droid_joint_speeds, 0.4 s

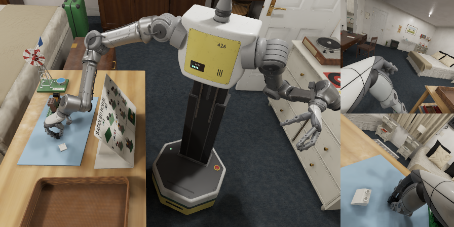R joints 7 69 -45 90 18 -55 103, 500 -638 31, 0 0 -100, 56 -83 0, 12, tips 16 35 134, 26 63 135, 7 64 136, -11 43 71. L joints -37 13 65 137 -87 76 -157, 248 405 359, 50 -63 -59, -81 -59 -6, 104, tips 9 10 133, 25 -112 135, 6 -113 135, -11 -113 131. Torso joints 863. Camera 1012 178 1066, -65 -24 -72, -41 91 7

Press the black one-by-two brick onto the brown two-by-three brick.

[-0.15, 0.33, 0.10, 0.26, 0.12, 0.20, -0.17, 1.00, 0.004, 0.039, -0.015, -0.003, -0.021, -0.007, -0.002, -0.020, -0.010, 0.000, 0.000, -0.013, 0.00, 0.00, 0.00, 0.00, 0.00, 0.00, 0.00, 0.00, 0.000, 0.000, 0.000, 0.000, 0.000, 0.000, 0.000, 0.000, 0.000, 0.000, 0.000, 0.000, 0.000]
